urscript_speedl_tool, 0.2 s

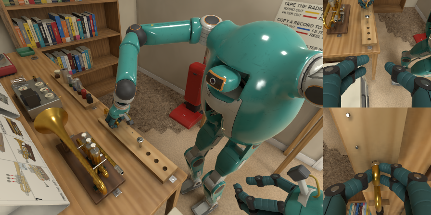R -171 551 556, -29 92 25, -70 -2 -72, 4, tips 0 -11 144, 12 11 146, -12 9 146. L 218 380 191, -46 64 62, 79 -1 61, 28, tips 0 21 146, 12 -21 147, -12 -26 147. Base. Camera 1397, 4 63 77, 100 -6 0

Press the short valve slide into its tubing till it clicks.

speedl(in_tool([-0.028, 0.006, -0.098, -0.07, 0.16, 0.14]), a=5) # right
rq_move(255) # right
set_thumb([0.000, -0.002, 0.005]) # right
set_index([0.000, 0.000, 0.002]) # right
set_middle([0.000, 0.001, 0.001]) # right
speedl(in_tool([0.000, 0.000, 0.000, 0.00, 0.00, 0.00]), a=5) # left
rq_move(199) # left
set_thumb([0.000, 0.000, 0.000]) # left
set_index([0.000, 0.000, 0.000]) # left
set_middle([0.000, 0.000, 0.000]) # left
set_base([0.000, 0.000, 0.00])
